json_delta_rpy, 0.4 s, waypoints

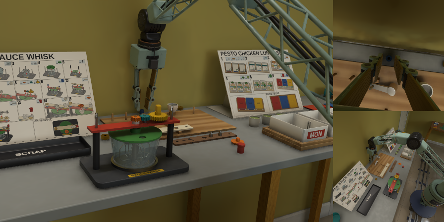R 12 -1049 907, 0 -15 -99, -100 0 0, 34. Base. Camera 651 259 1303, -48 -83 -28, -87 48 6

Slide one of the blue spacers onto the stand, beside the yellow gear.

{"arm": {"position": {"x": -0.3, "y": 0.2, "z": -16.2}, "rotation": {"roll": -0.2, "pitch": 0.0, "yaw": 0.0}}}
